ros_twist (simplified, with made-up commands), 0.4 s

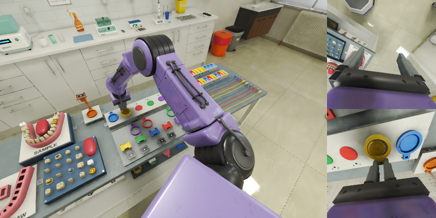R 625 -356 52, 23 -10 -97, 38 93 0, 17. L 380 447 343, 0 0 -100, 0 100 0, 94. Base. Head -53 48. Camera 98 -63 649, 40 -53 -75, -80 -61 0

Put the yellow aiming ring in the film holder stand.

right_twist: {linear: {x: 0.001, y: -0.003, z: -0.003}, angular: {x: 0.00, y: 0.00, z: 0.00}}
right_gripper: {position: 0.013}
left_twist: {linear: {x: 0.000, y: 0.000, z: 0.000}, angular: {x: 0.00, y: 0.00, z: 0.00}}
left_gripper: {position: 0.094}
cmd_vel: {linear: {x: 0.000, y: 0.000}, angular: {z: 0.000}}
head: {pan: 0.00, tilt: 0.00}
